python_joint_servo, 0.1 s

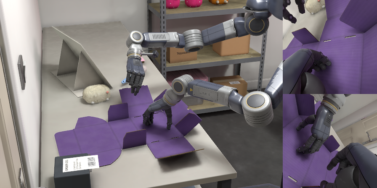R joints 24 72 -57 42 100 -77 -95, 654 -120 123, 30 21 -93, -13 98 17, 13, tips 15 27 124, 15 67 125, 7 43 74, -10 40 66, -21 39 59. L joints 22 63 -82 74 58 -53 5, 570 -3 17, 0 0 -100, -70 71 0, 71, tips 14 -7 125, 21 -93 125, 4 -92 125, -12 -95 121, -28 -95 107. Torso joints 558. Base. Camera 873 1368 792, -15 -90 -41, -98 18 -3
right.servo_j([0.422, 1.258, -0.999, 0.736, 1.751, -1.351, -1.649])
right.gripper.move(0.013)
right.move_thumb(0.015, 0.027, 0.124)
right.move_index(0.015, 0.067, 0.125)
right.move_middle(0.007, 0.043, 0.074)
right.move_ring(-0.010, 0.040, 0.066)
right.move_little(-0.021, 0.039, 0.059)
left.servo_j([0.391, 1.093, -1.429, 1.291, 1.014, -0.919, 0.095])
left.gripper.move(0.071)
left.move_thumb(0.014, -0.007, 0.125)
left.move_index(0.021, -0.093, 0.125)
left.move_middle(0.004, -0.092, 0.125)
left.move_ring(-0.012, -0.095, 0.121)
left.move_little(-0.028, -0.095, 0.107)
torso.move(0.558)
base.move(0.000, 0.000, 0.000)

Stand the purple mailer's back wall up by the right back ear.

right.servo_j([0.396, 1.236, -0.957, 0.699, 1.730, -1.241, -1.782])
right.move_thumb(0.015, 0.027, 0.125)
right.move_index(0.015, 0.067, 0.126)
right.move_ring(-0.010, 0.040, 0.065)
left.servo_j([0.401, 1.077, -1.439, 1.291, 1.005, -0.904, 0.089])
left.gripper.move(0.077)
left.move_thumb(0.015, -0.001, 0.125)
left.move_middle(0.004, -0.093, 0.125)
